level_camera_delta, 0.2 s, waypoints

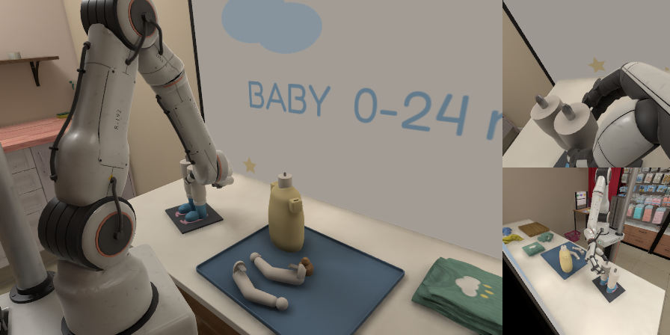R -209 447 1053, -62 57 53, 65 0 76, 56, tips 21 28 177, 34 106 178, 9 104 178, -15 61 80, -31 60 72. Base. Camera 618, -2 37 93, 100 6 0

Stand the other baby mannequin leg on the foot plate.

R514488490500500500522t500488500i500512500m500513500r501496507l501497506 B500500500
